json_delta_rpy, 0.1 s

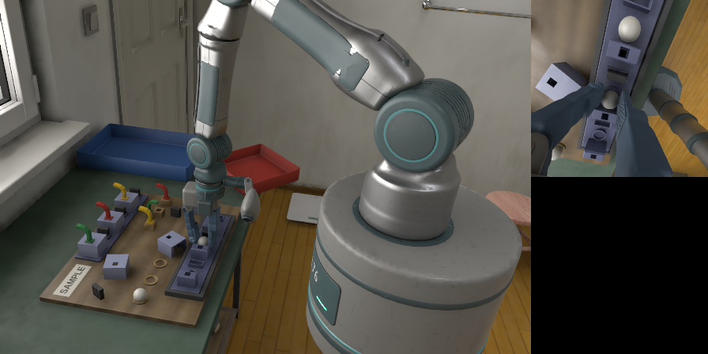R 333 -323 55, -1 1 -100, -93 36 1, 26. Base. Camera 436 630 777, -21 -85 -49, -98 20 7

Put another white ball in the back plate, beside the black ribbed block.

{"arm": {"position": {"x": -0.1, "y": 0.2, "z": -3.1}, "grip": 0.24}}
